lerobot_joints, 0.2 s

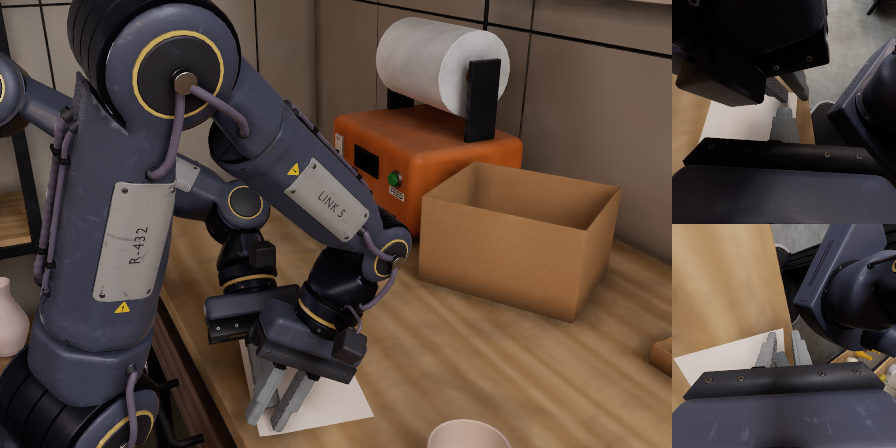R joints 15 0 -23 123 -6 73 -68, 205 -317 902, -29 41 -87, -51 70 50, 21. L joints -48 63 10 75 25 59 80, 239 -303 897, -54 -40 -74, -59 81 0, 0. Torso joints 444. Camera -334 -585 1383, 87 30 -40, 33 -94 0
{"right_j1.pos": 14.6, "right_j2.pos": 0.5, "right_j3.pos": -22.7, "right_j4.pos": 123.2, "right_j5.pos": -6.3, "right_j6.pos": 72.9, "right_j7.pos": -67.5, "right_grip.pos": 19, "left_j1.pos": -48.1, "left_j2.pos": 63.5, "left_j3.pos": 10.3, "left_j4.pos": 75.1, "left_j5.pos": 25.0, "left_j6.pos": 58.8, "left_j7.pos": 79.7, "left_grip.pos": 0, "t1.pos": 444.0}

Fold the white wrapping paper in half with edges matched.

{"right_j1.pos": 14.6, "right_j2.pos": 0.8, "right_j3.pos": -22.7, "right_j4.pos": 123.5, "right_j5.pos": -6.3, "right_j6.pos": 72.5, "right_j7.pos": -67.6, "right_grip.pos": 20, "left_j1.pos": -47.8, "left_j2.pos": 63.4, "left_j3.pos": 10.2, "left_j4.pos": 75.2, "left_j5.pos": 24.8, "left_j6.pos": 58.9, "left_j7.pos": 79.5, "left_grip.pos": 0, "t1.pos": 443.5}
